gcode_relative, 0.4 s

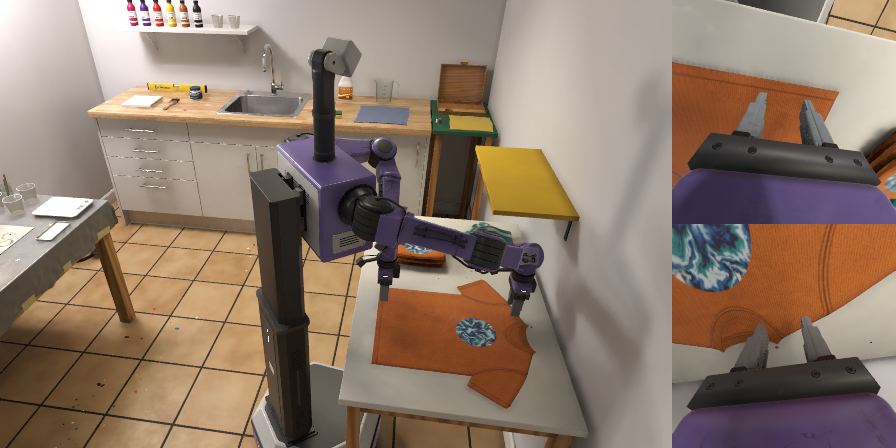R 566 -357 56, -1 0 -100, 59 81 -1, 47. L 227 -98 52, 0 0 -100, 59 81 0, 47. Base. Camera -477 -1112 1094, 38 76 -53, 89 -45 0

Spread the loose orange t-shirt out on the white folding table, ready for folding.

T1 G91 G1 X9.3 Y5.6 Z-22.6
T2 G91 G1 X0.5 Y2.5 Z-20.5 A0.0 B0.0 C0.4 S47.4
